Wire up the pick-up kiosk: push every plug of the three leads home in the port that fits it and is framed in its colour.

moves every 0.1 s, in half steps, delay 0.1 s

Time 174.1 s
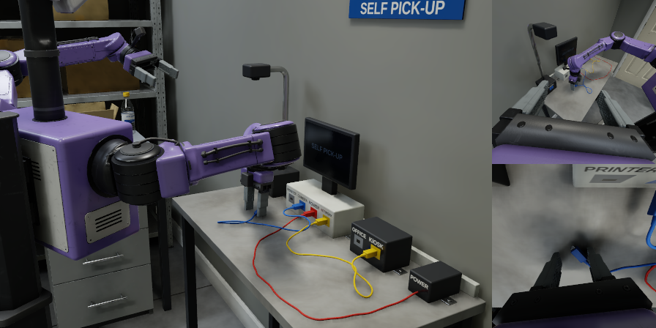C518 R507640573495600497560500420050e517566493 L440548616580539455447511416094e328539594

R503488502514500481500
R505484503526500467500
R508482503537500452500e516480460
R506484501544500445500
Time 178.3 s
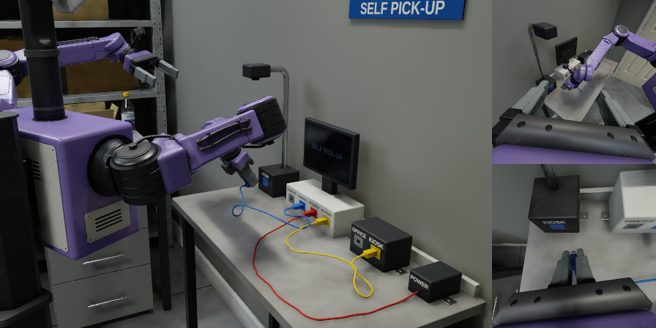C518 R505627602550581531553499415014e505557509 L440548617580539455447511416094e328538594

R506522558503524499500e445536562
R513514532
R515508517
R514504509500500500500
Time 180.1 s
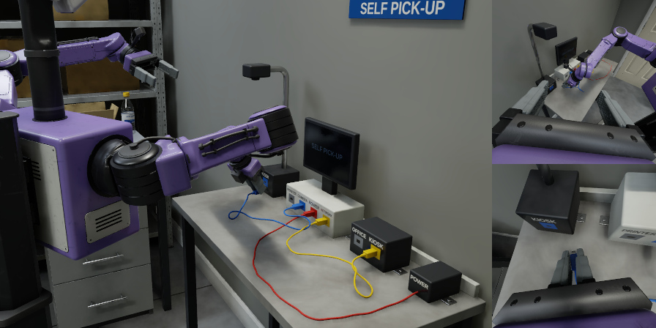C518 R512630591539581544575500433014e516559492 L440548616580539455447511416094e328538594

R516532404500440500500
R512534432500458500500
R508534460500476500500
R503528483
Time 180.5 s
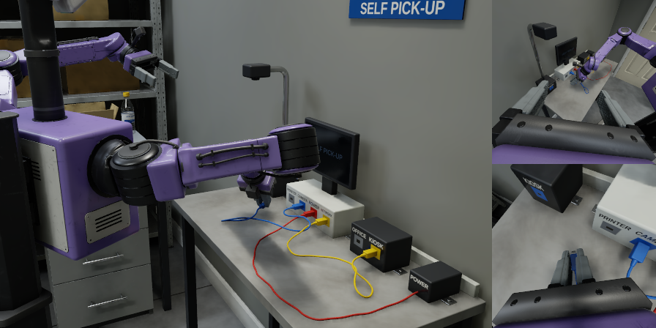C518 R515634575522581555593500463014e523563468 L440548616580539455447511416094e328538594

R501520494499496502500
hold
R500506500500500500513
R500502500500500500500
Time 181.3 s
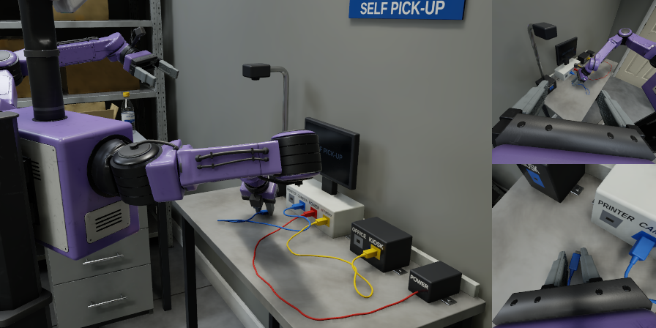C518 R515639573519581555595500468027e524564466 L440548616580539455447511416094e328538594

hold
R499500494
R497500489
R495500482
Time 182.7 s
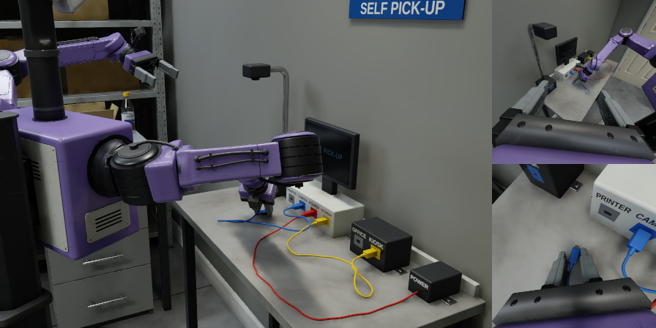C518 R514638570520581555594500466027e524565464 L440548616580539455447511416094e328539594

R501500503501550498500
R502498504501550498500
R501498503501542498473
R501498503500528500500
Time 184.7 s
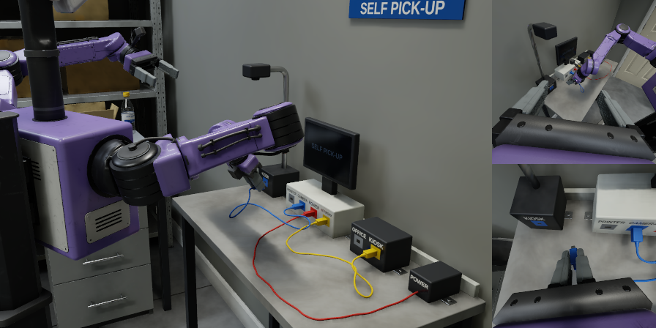C518 R510624587545581536563500422014e515556493 L440548616580539455447511416094e328538594

R475528612503534499500e406536623
R486526586503524499500e426538588
R498524560
R509514534
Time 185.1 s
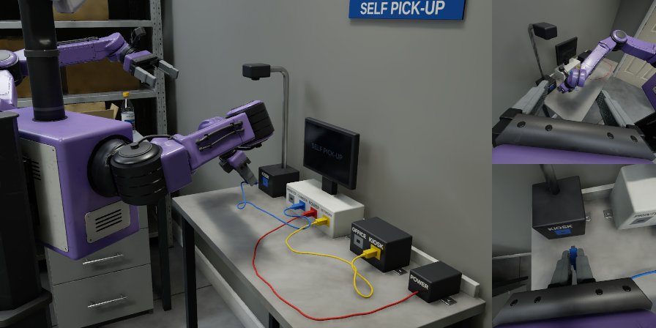C518 R505628605552581527546500411014e501560514 L440548617580539455447511416094e328538594

R517510518
R515502510500500500500
hold
hold
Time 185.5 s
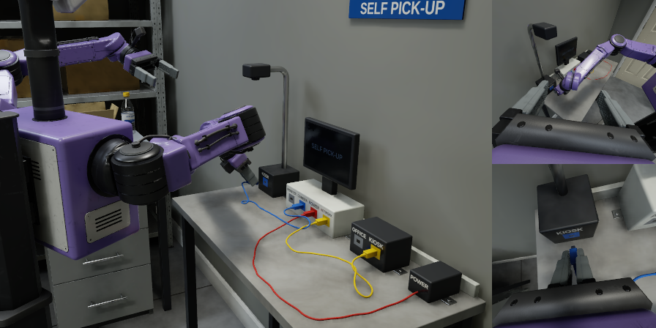C518 R507630610553581526544500410014e498563517 L440548616580539455447511416094e328538594

hold
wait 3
R502500501
R504500500
R508502503
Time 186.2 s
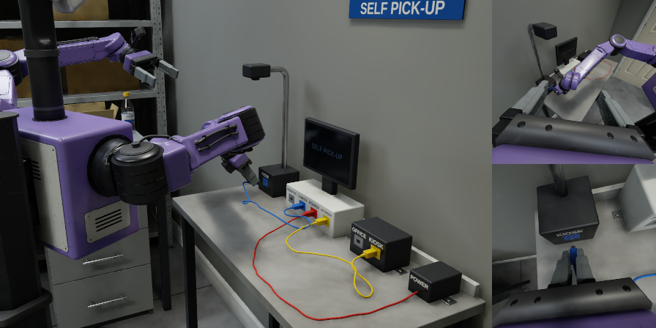C518 R508630610553581526544500410014e498563517 L440548616580539455447511416094e328538594

R511502505
R516500508501500503500
R520500510
R523500512
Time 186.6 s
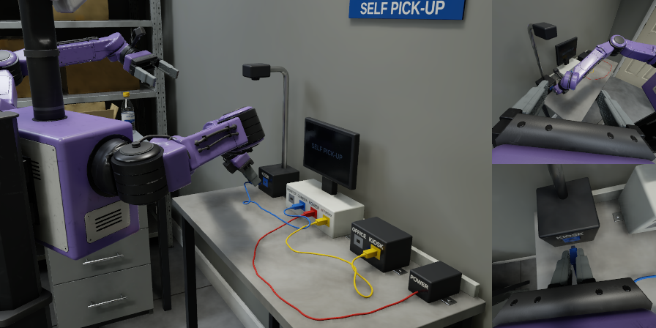C518 R509630611553581526544500410014e498564517 L440548616580539455447511416094e328538594

R526500512
R523500512501498498500
R526500512502500497500
R531502515
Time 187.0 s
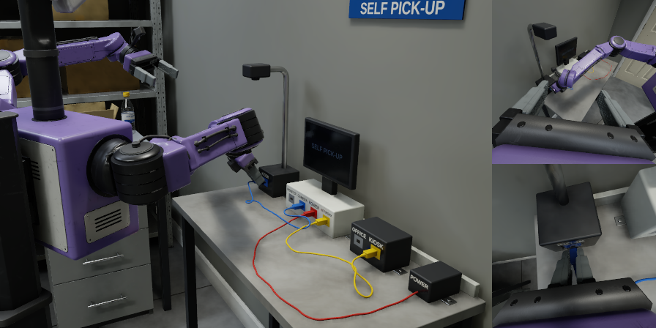C518 R512630612551582526545500411014e497565518 L439547616580539455447511416094e328538594

R533506516503500495500
R533506516
hold
R528506513
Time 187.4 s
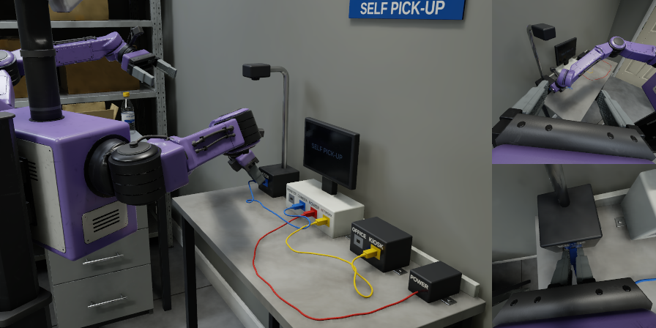C518 R512630613551582526545500411014e497565518 L439547615580539455447511416094e328538594

R521504508503500495500
R514504504
R506504501502500497500e506500494
Re505504496
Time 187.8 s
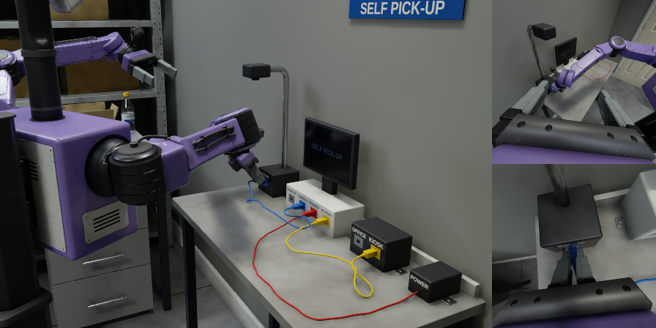C518 R512630613551582526545500411014e497565518 L439547616580539455447511416094e328538594

hold
hold
hold
hold
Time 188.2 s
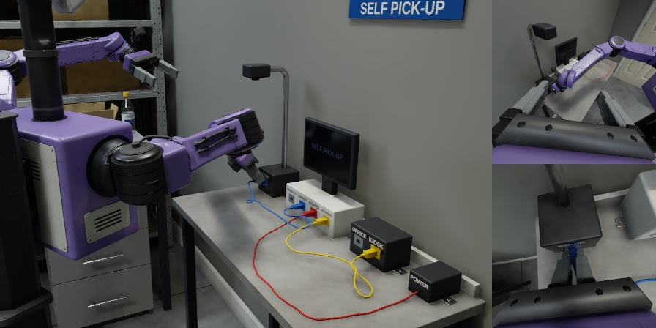C518 R512630613552581526545501411014e498565518 L440548616580539455447511416094e328538594

R508504503
R511504505
R517506506
R522506509
R529506514
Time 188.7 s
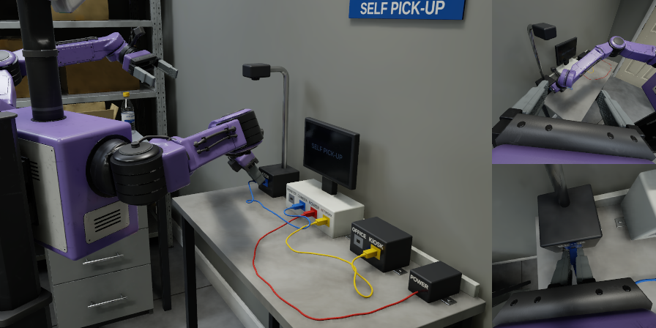C518 R512630613552582526545500411014e497566518 L439547616580539455447511416094e328538594

R535506515
R537506516
hold
R529506514
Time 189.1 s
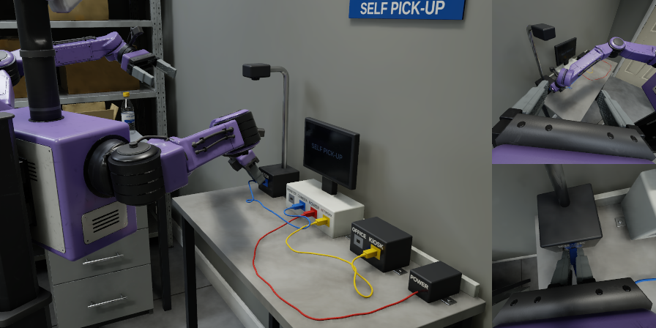C518 R512629613550583525545500411014e497566518 L439547615580539455447511416094e328538594

R522506509
R514506504
R506506501
hold
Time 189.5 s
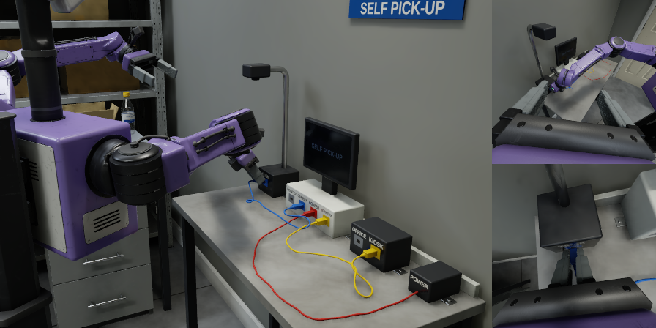C518 R512630613551582526545500411014e497565518 L439548616580539455447511416094e328538594

hold
hold
hold
R506506501502500497500
R506506501503500492500
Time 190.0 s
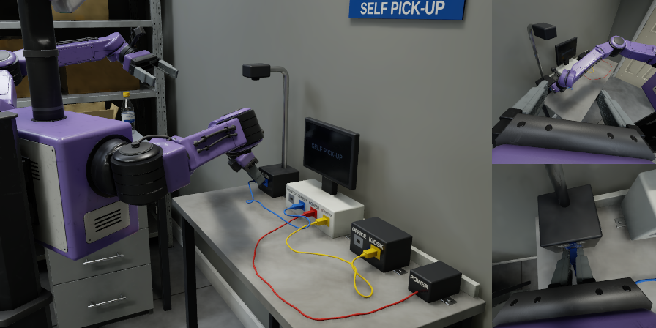C518 R512630613552581526545500411014e497565518 L440548616580539455447511416094e328538594

R506508501508500484500
R506510501513500475500e499502502
R506510501516500470500e498504503
R506510501516500470500
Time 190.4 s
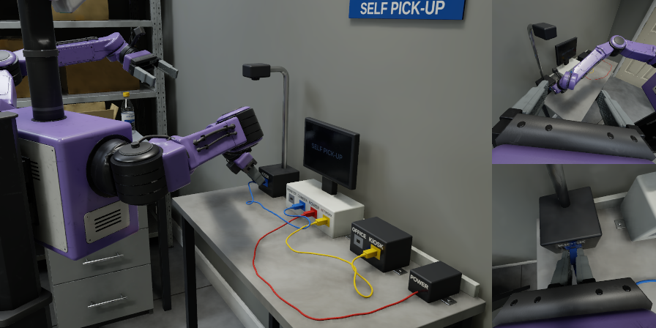C518 R512630612558576529545500411014e497564518 L440548616580539455447511416094e328538594

R508508503513500475500
R510508504510500480500
R513506506
R519506507
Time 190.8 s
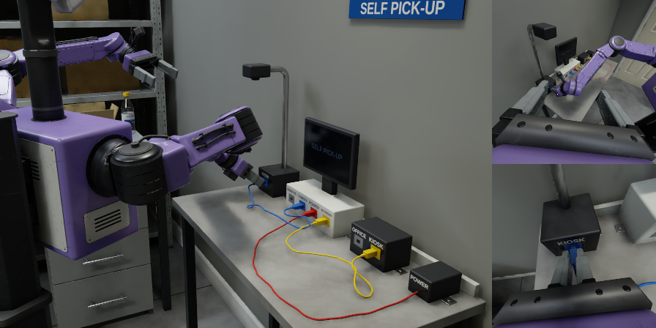C518 R512631612568564535545501411014e496565519 L440548616580539455447511416094e328538594

R524504510
R528504513502500497500
R531506515
R531506515
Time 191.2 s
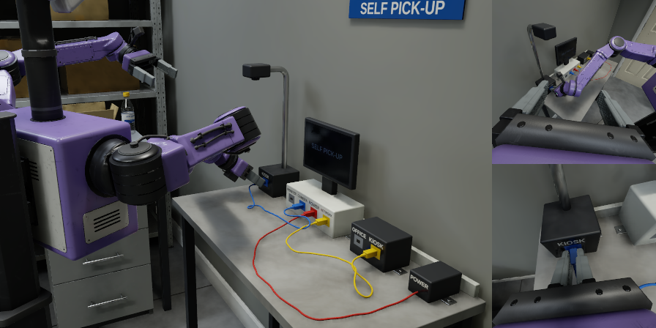C518 R513631613569563535545501411014e496565519 L439547616580539455447511416094e328538594

R533506516
hold
R528506513
R521506508502502497500
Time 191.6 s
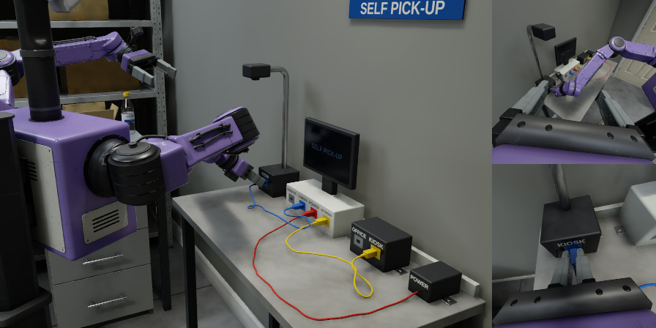C518 R513631613569563535545500411014e496565519 L439547615580539455447511416094e328538594

R513504506
R506504501
R506504501501500498500
R506504501
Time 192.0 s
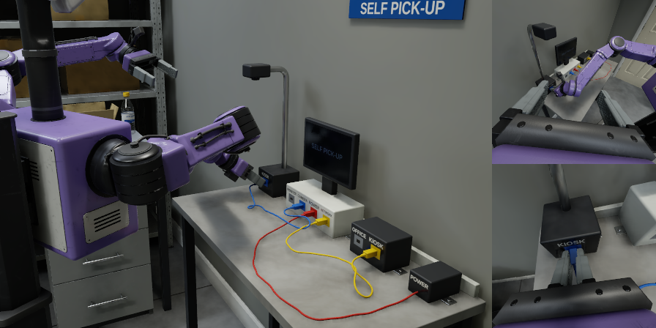C518 R513631613570563535545500411014e496564519 L440548616580539455447511416094e328538594

hold
hold
hold
R506504501500500500514
hold
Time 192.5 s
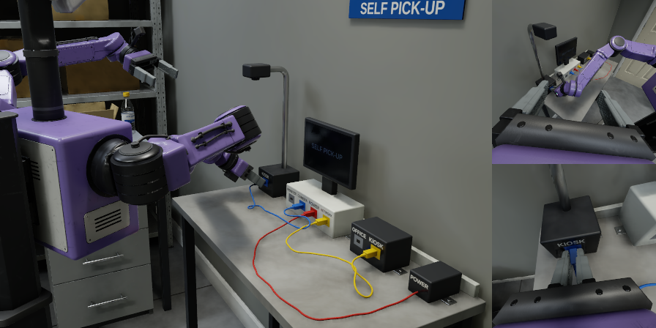C518 R513631613570562535545500411019e496564519 L440548616580539455447511416094e328538594

hold
hold
R497494498500500500522
R494488499e504502498
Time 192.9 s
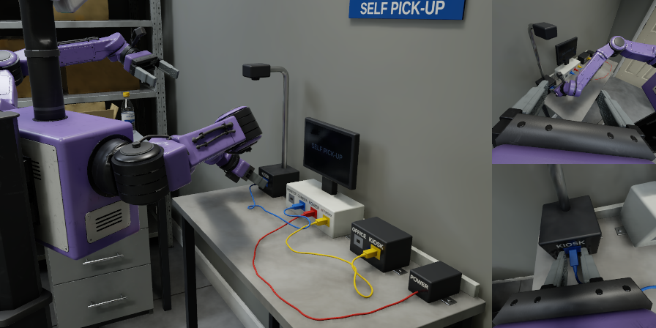C518 R514632613570562535545500411043e496564519 L440548616580539455447511416094e328538594

R489476495
R483464489
R472450477
R457440459498502503500
